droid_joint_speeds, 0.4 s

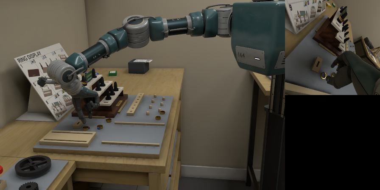R joints 88 22 -115 45 -84 107 -31, 600 -258 62, -11 9 -99, -65 -76 1, 16, tips 15 25 124, 15 69 125, 6 43 74, -10 40 66, -22 39 59. Torso joints 740. Base. Camera 782 802 478, -34 -89 -30, -93 37 -4

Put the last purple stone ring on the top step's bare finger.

[-0.02, -0.05, -0.01, -0.08, -0.01, 0.01, -0.04, 0.83, 0.000, 0.000, 0.000, 0.000, 0.000, 0.000, 0.000, 0.000, 0.000, 0.000, 0.000, 0.000, 0.000, 0.000, 0.000, 0.000, 0.000, 0.000, 0.000]
